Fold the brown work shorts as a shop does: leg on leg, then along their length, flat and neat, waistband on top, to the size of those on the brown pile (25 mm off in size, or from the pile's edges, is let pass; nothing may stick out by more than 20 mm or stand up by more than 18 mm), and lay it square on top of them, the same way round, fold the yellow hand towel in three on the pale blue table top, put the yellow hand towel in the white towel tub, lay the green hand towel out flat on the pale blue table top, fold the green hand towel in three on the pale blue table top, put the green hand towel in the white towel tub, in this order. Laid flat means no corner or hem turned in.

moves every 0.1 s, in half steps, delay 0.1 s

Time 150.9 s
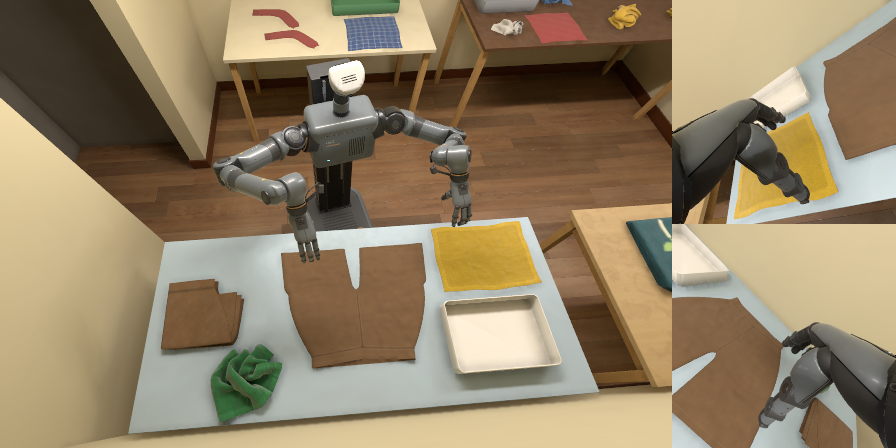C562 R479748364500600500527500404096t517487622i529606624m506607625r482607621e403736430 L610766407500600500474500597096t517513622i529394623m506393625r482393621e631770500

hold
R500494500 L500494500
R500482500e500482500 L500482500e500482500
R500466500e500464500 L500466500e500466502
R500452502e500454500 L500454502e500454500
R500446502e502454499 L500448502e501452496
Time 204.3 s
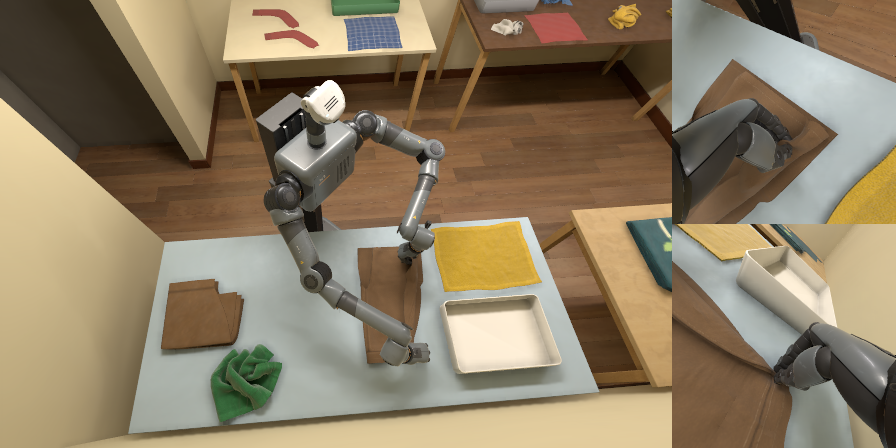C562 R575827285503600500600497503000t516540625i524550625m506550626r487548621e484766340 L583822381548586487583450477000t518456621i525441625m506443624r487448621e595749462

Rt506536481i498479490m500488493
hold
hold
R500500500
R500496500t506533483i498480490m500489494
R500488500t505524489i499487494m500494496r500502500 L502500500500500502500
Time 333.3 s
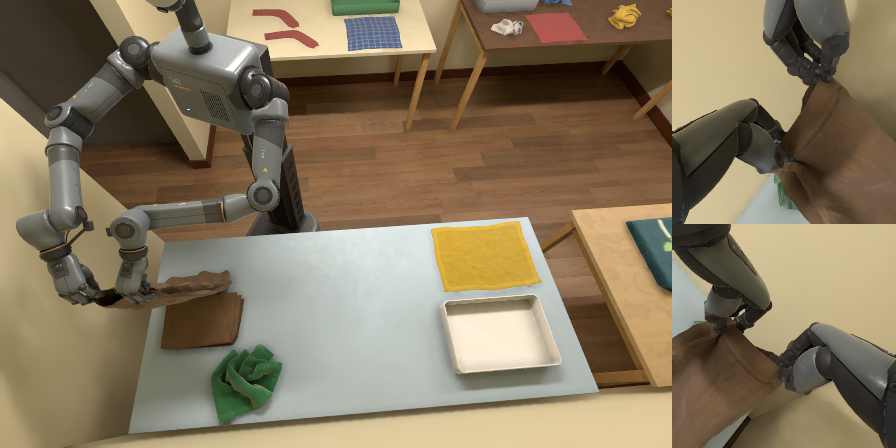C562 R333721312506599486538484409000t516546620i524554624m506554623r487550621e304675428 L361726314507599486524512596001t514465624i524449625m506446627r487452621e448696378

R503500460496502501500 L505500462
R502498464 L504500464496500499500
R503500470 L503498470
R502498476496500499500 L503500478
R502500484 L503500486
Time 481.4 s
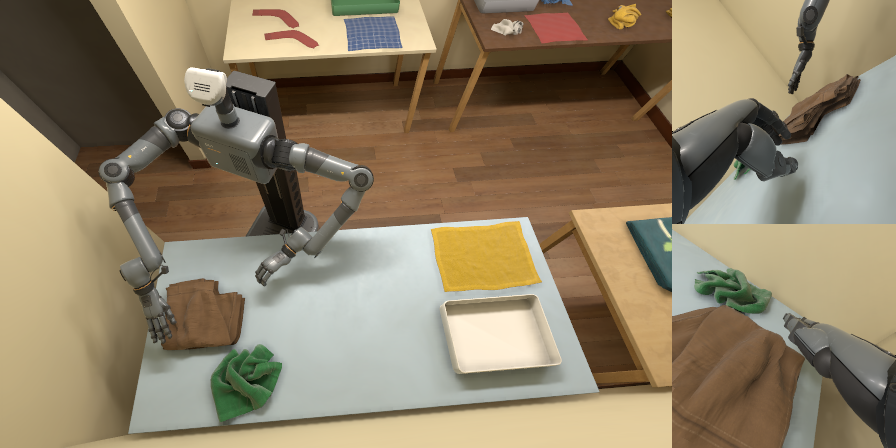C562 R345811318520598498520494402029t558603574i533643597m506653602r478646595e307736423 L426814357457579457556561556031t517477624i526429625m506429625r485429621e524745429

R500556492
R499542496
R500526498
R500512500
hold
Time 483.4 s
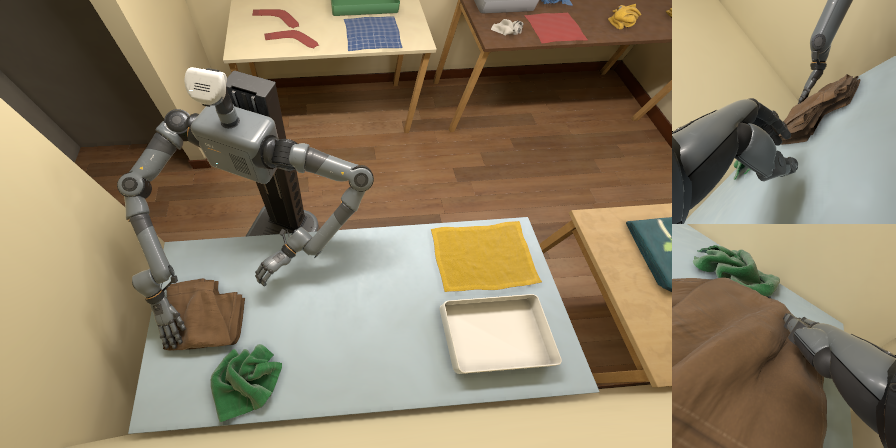C562 R345829317522598497521492402029t558603574i533643596m506653601r478645596e313747422 L426814357457579457556561556031t517477624i526429625m506429625r485429621e524745429

hold
Rr500497503
R498502500
R494502501r500497503
R492502500r500498503
R490502500i500499501
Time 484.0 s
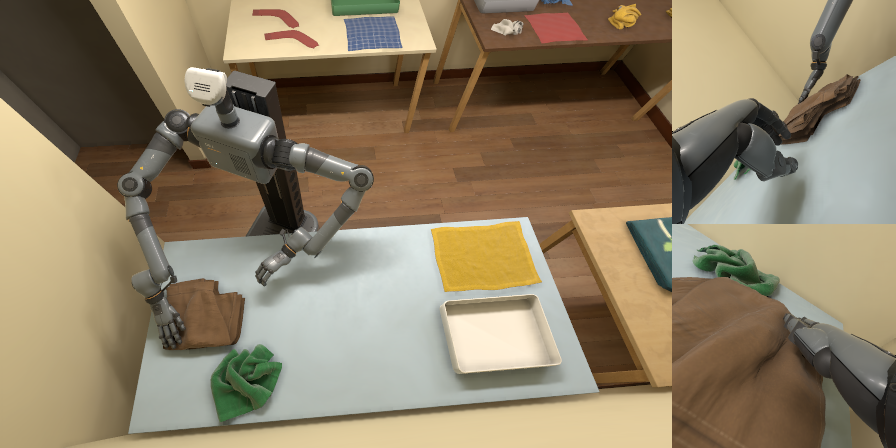C562 R344829316522598497521492403028t558603574i533643596m506653601r478642598e313748422 L426814357457579457556561556031t517477624i526429625m506429625r485429621e524745429

R490502500
R488502499r500500501
R487504501
R488504499r500501500
R488502499502502500500m500500501
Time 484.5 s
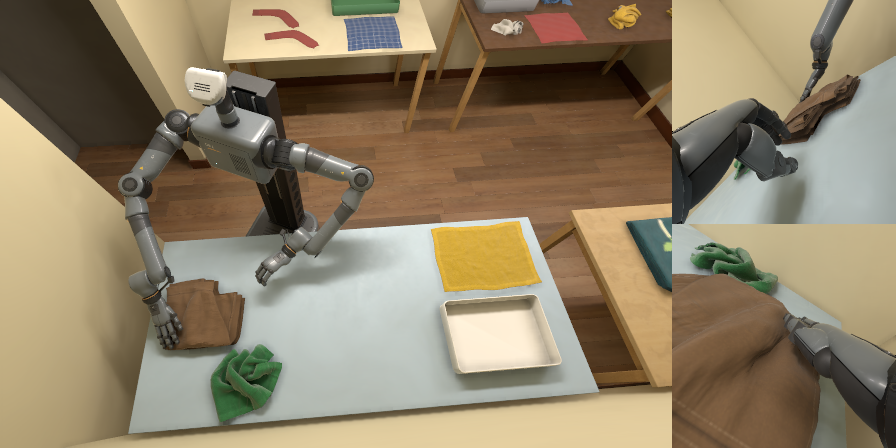C562 R341829316522598497521492403028t558603574i533643596m506653601r478644598e312749422 L426814357457579457556561556031t517477624i526429625m506429625r485429621e524745429

R490502500
R490502500
R492502500r500500499
R494500499
R496500499r500500499
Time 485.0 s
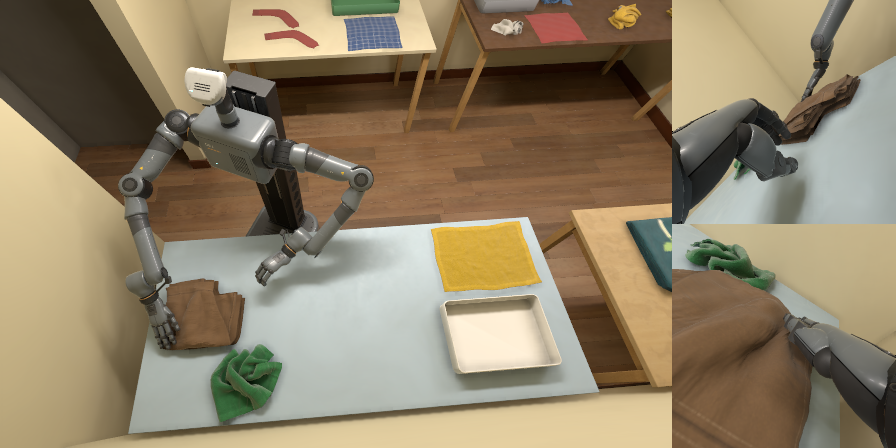C562 R339829316521598497520493402029t558603574i533643596m506654601r478642600e312749422 L426814357457579457556561556031t517477624i526429625m506429625r485429621e524745429

Rr500499500
Rr500499500
Rr500504495
Rr499505493
Rm500499501r499506492
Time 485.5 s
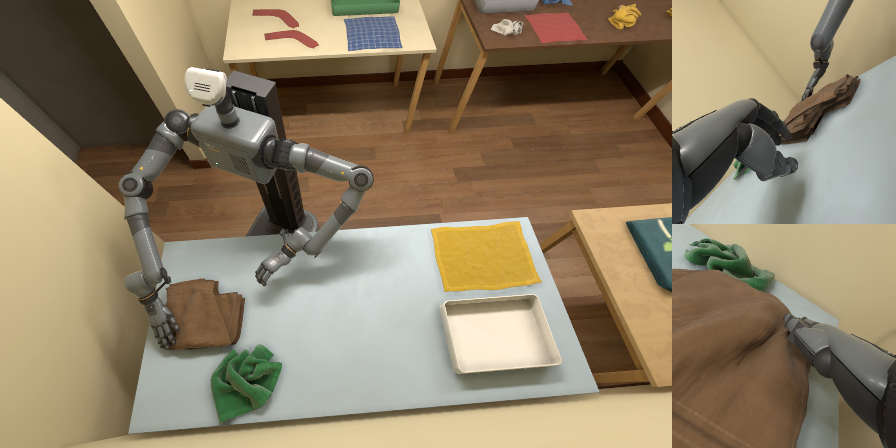C562 R339829316521598497520493402029t558603574i533642597m506653601r478641601e312749422 L426814357457579457556561556031t517477624i526429625m506429625r485429621e524745429

Rr500500499
R500498500m500498501e501492496
R500490500r500499500
R500478500500502502500m500499501r499505494
R504456501497504503500i500501500
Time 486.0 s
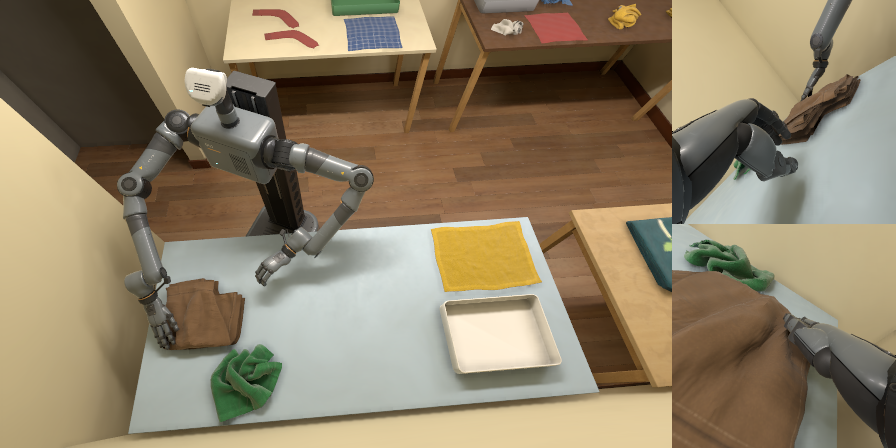C562 R339827316521598497520493402028t558603574i533642597m506652602r479640603e311747422 L426814357457579457556561556031t517477624i526429625m506429625r485429621e524745429

R506442501495504505500r499505494
R508444500494506507500m500501499r500499500
R519458498492506506500r500499500
R540478497490508508500i500501499r500499500
R560494498488510509500r499505494
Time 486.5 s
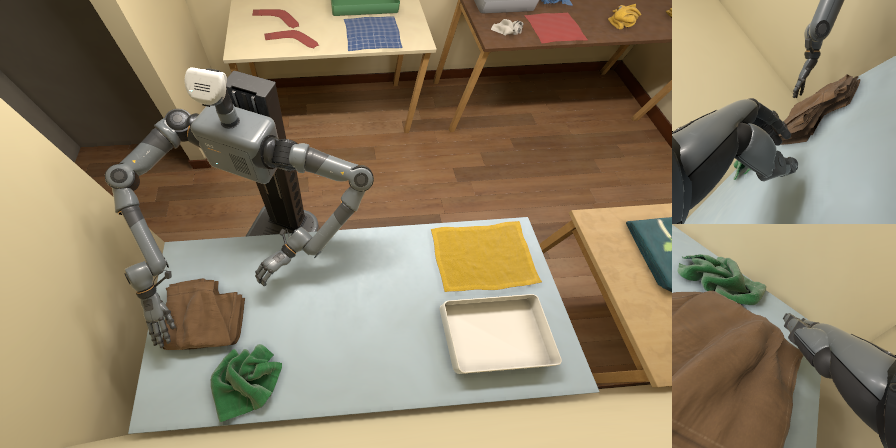C562 R343815315514598489515487402029t558603574i533643596m506653601r479639604e307738424 L426814357457579457556561556031t517477624i526429625m506429625r485429621e524745429

R585500497487510511500i500501499
R598498494485510513500i500501499e531548491
R602498493485508511500
R598502494486506507500
R594514495489504504500r500499500
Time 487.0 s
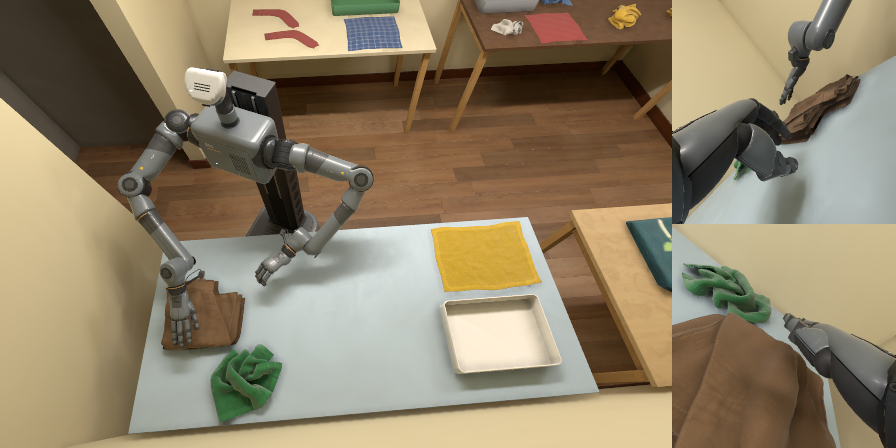C562 R368815314503597476508476403029t558603574i534644595m506653601r478642601e315750421 L426814357457579457556561556031t517477624i526429625m506429625r485429621e524745429

R591524496491502502500
R574536499494500501500r500503496e558534487
R552542498
R527548500498500500500
R512548501
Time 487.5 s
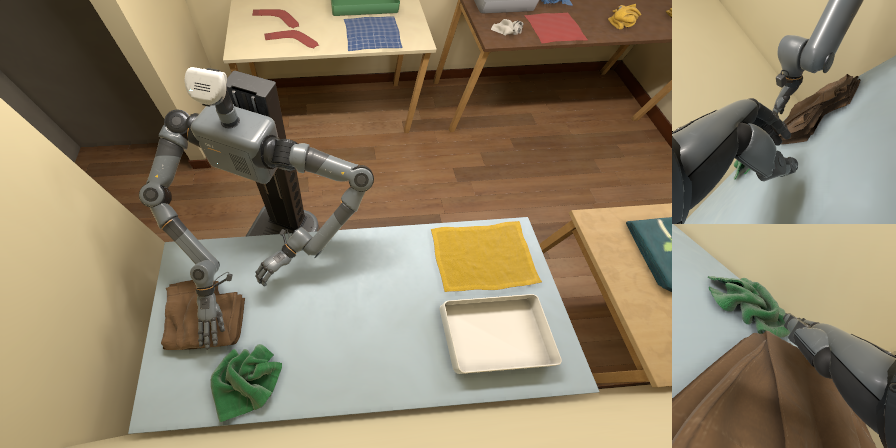C562 R386825313502596472508472404029t558603574i534645595m506653601r479641602e330760418 L426815357457579457556561556031t517477624i526429625m506429625r485429621e524745429

R502538500498500500500
R500526500
R500514502
hold
hold
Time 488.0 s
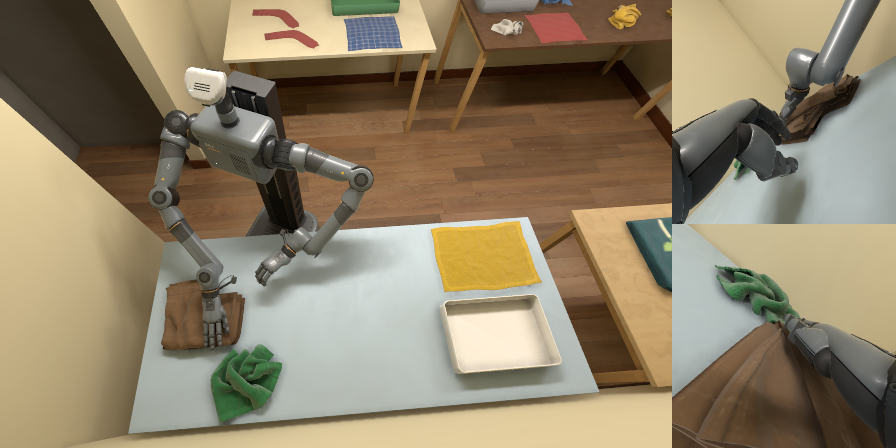C562 R386831313502596471508471405029t558603574i534645595m506653601r479641601e333764420 L426814357457579457556561556031t517477624i526429625m506429625r485429621e524745429

R500504500
R498512500
R498518500
R498520500
R500518500r500503495
R498516500r500503495
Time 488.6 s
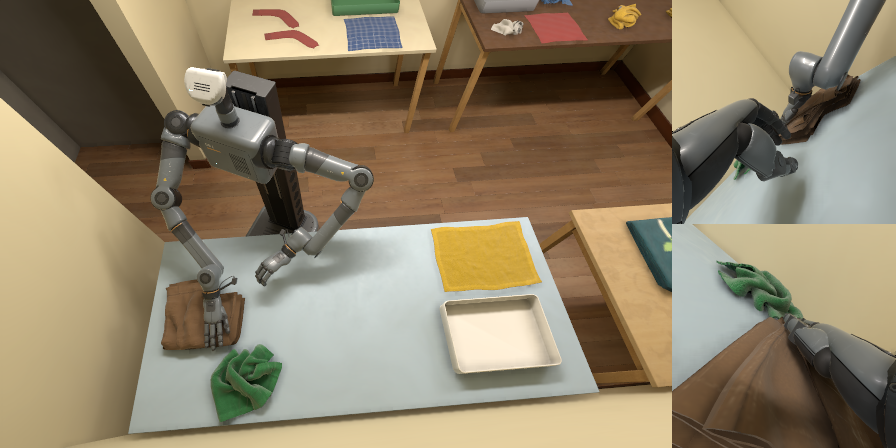C562 R386835313502596471508471405029t558603574i534645595m506653601r478642600e335766420 L426814357457579457556561556031t517477624i526429625m506429625r485429621e524745429

Rr500500498
R500506502500500498500r500501497
Rr500501497
Rr500501496
R500502500t500501500r500501495
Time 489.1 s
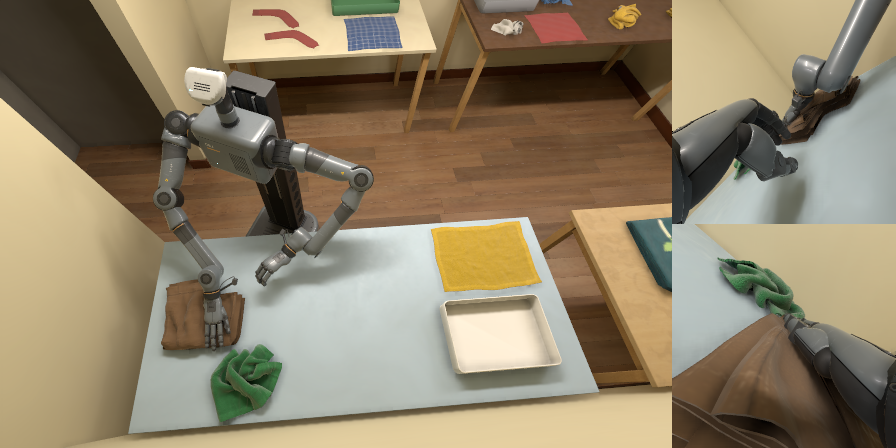C562 R386836313503595470508470405029t558603574i534645594m506653601r478644598e335767421 L426814357457579457556561556031t517477624i526429625m506429625r485429621e524745429

R496502499r500502493
R492500500r500502496
R484500498i500499500r500501498
R478500499r500499502
R472502498i500498502r500498504e482492498
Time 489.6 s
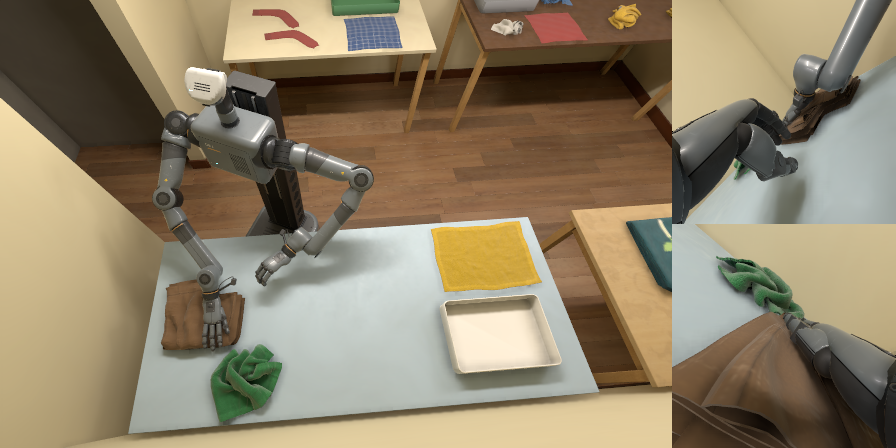C562 R384836313503596471508471405029t558603574i533644595m506653601r478646592e334767421 L426814357457579457556561556031t517477624i526429625m506429625r485429621e524745429

R470502497i500498502r500498505e482490498
R470500497i500499502r500497506e483494502
R469502499r500497505
R469502499r500498503
R467502499502500500500i500499501
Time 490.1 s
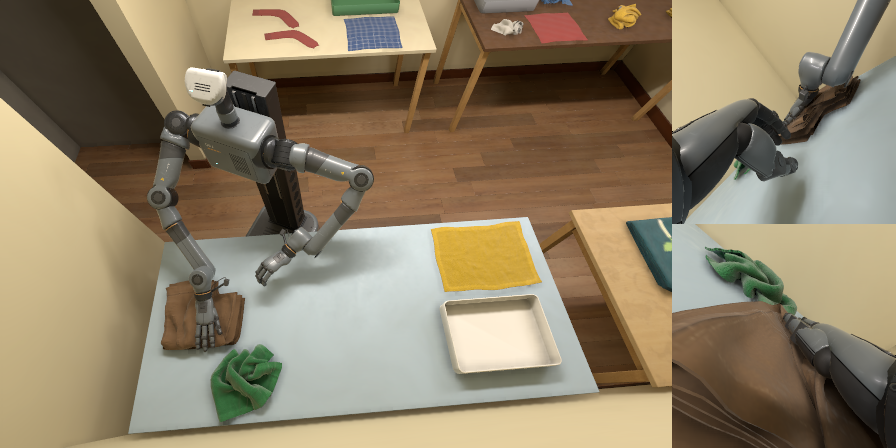C562 R376836312503596471508470405028t558603574i533643596m506653601r478644598e329766422 L426814357457579457556561556031t517477624i526429625m506429625r485429621e524745429

R469504499t499500501r500500501
R474504498
R480504499
R484504498t499500500r500499501
hold
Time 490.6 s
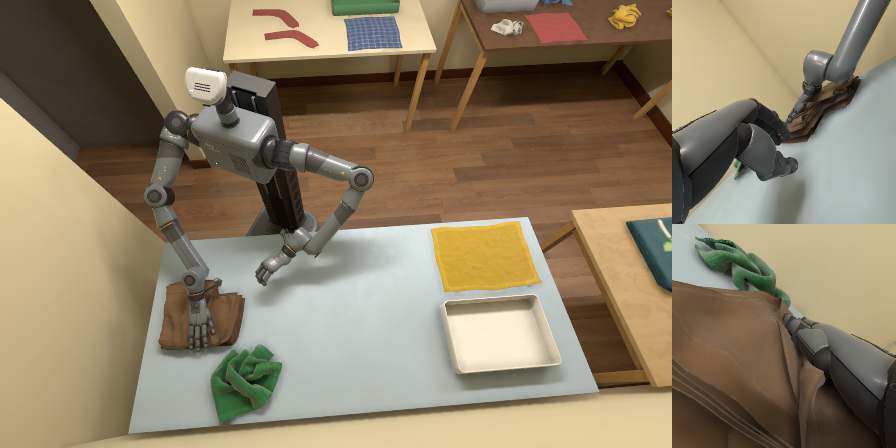C562 R370836312502596471509471405029t559603574i533643596m506653601r478644598e326765422 L426814357457579457556561556031t517477624i526429625m506429625r485429621e524745429

Rt498501500r500500499
hold
hold
Rt499501500
Rt500500499
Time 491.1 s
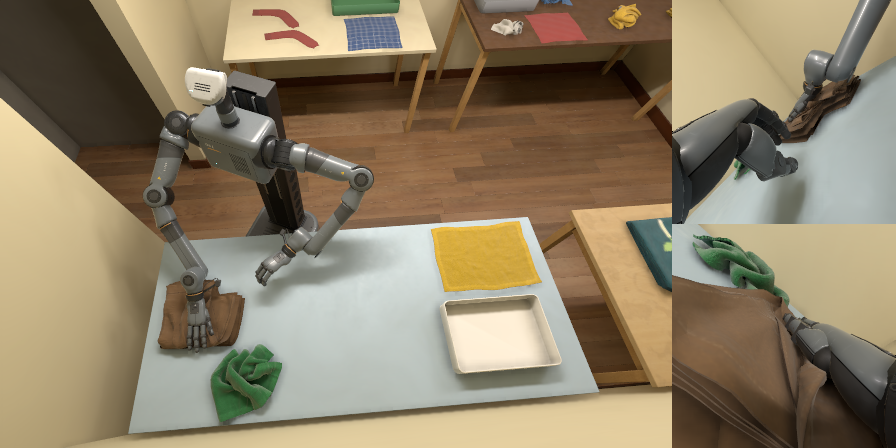C562 R369837311502596471509471405028t559603574i533643596m506653601r478644597e326765422 L426814357457579457556561556031t517477624i526429625m506429625r485429621e524745429

Rt498501500
Rt495502500
R498502501t493503500
Rt496501500
R498502500r500500501
R500502500t501500500
R506502501
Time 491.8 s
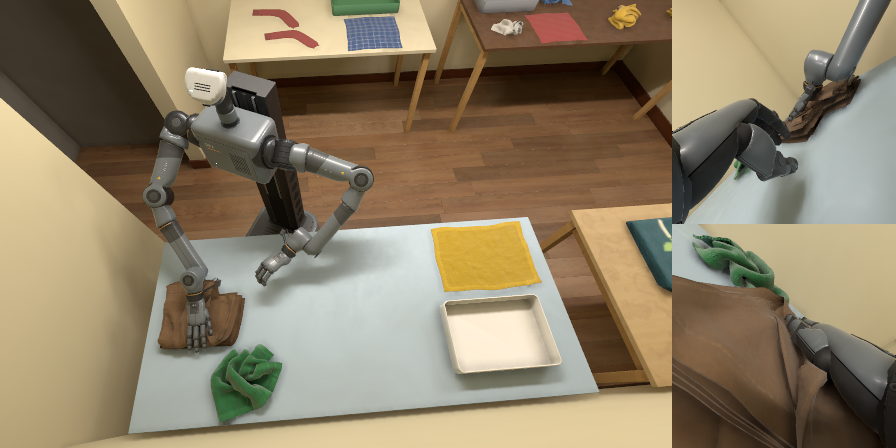C562 R369837312502596471509471405027t555604574i533643596m506653601r478645596e326765422 L426814357457579457556561556031t517477624i526429625m506429625r485429621e524745429

R512502501t502499500r500499500
R516502502r500501499
R522502503r500499500
R526502504t501500500r500498502
R526502502
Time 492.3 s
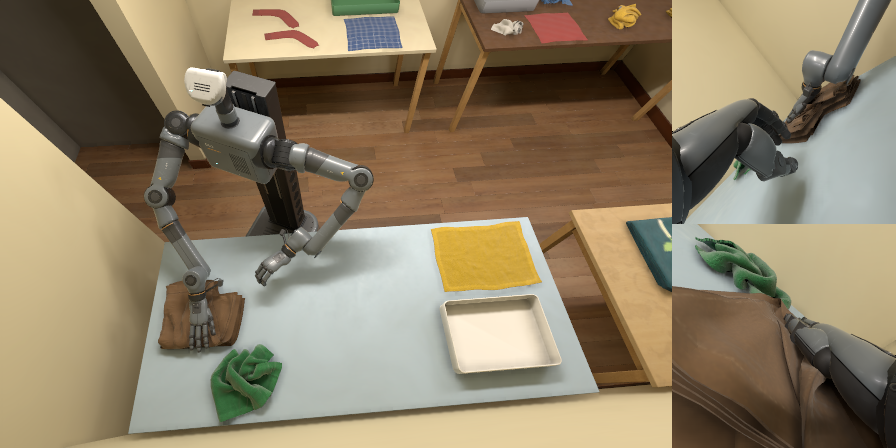C562 R373837312502596471508471405028t557603574i533643597m506653601r478645596e328766422 L426814357457579457556561556031t517477624i526429625m506429625r485429621e524745429

R524502502500500500500t501500500
R524500502
R524500502500500500500t501499500
R524500502t501499500
R524502503500500500500t499500500i500499500
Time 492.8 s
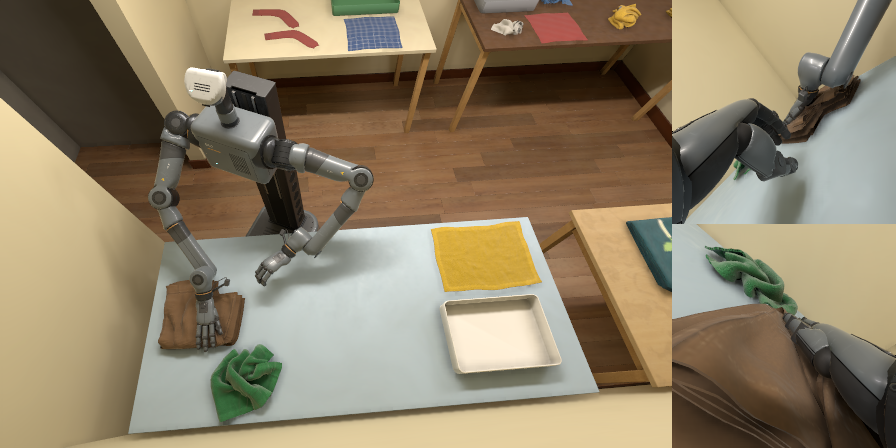C562 R379837312503596471507471405029t559603574i533643597m506653601r478644597e332767421 L426814357457579457556561556031t517477624i526429625m506429625r485429621e524745429

R522500503
R522500501r500499502
R520500501
R514500501i500500501e507494496
R508502502r500499501
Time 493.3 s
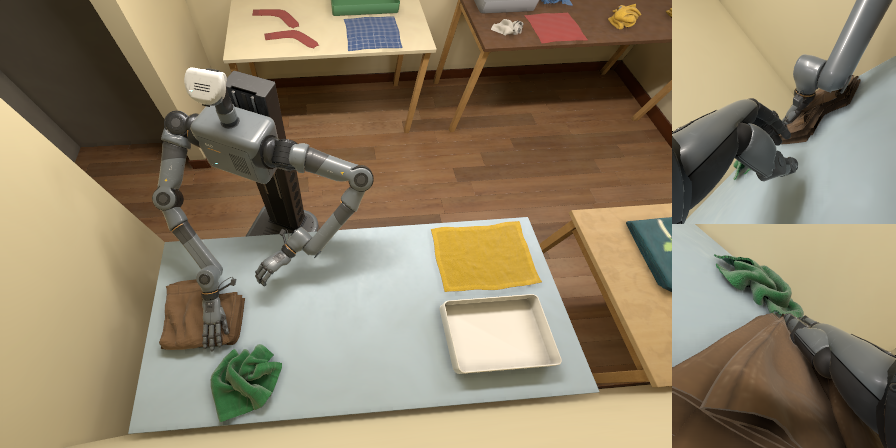C562 R385837313503596471507471405028t558603574i533642596m506653601r478645597e335767421 L426814357457579457556561556031t517477624i526429625m506429625r485429621e524745429

R506502501i500500501r500500499
Rr500500499
Rr500499501
hold
hold
Rr500498501
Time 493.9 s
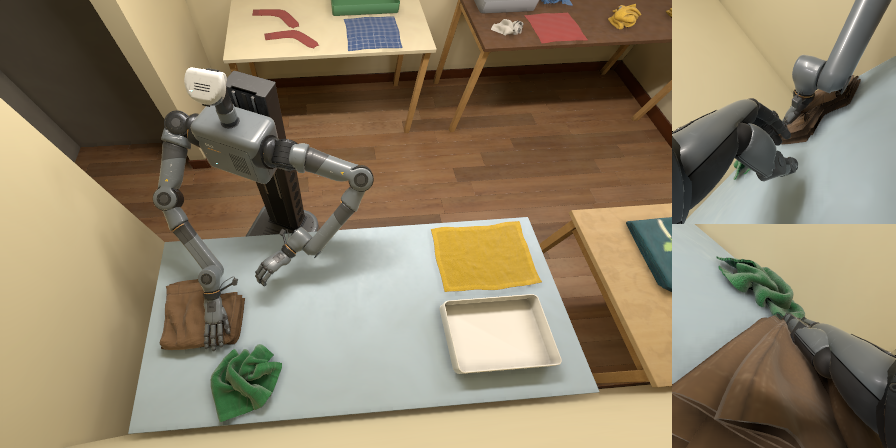C562 R386837313503596471507471405029t558603574i533643596m506653601r478644597e335767421 L426814357457579457556561556031t517477624i526429625m506429625r485429621e524745429

Ri500499501
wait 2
Ri500499501r500500501
hold
R502500500
R506500499
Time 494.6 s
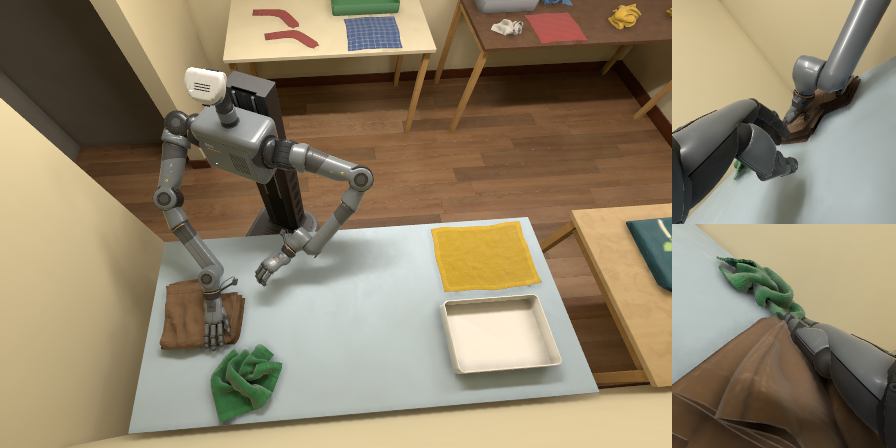C562 R386837313503596471507471405028t558603574i533643597m506653601r478644597e335767421 L426814357457579457556561556031t517477624i526429625m506429625r485429621e524745429

R510502500
R514502501
R516502502
R516502502
R516502502500498502500
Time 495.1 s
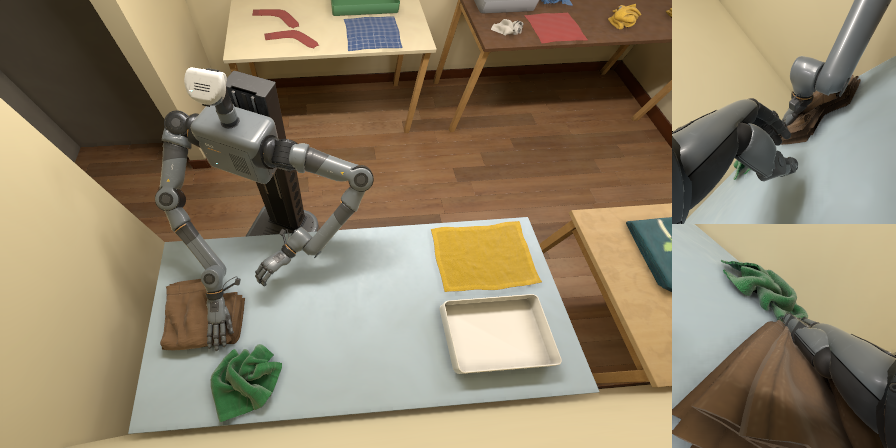C562 R389837313503596471507471405028t558603574i533642597m506653601r478644597e338767420 L426814357457579457556561556031t517477624i526429625m506429625r485429621e524745429

R516500502
R512500503
R508500502
Rr500501500
hold
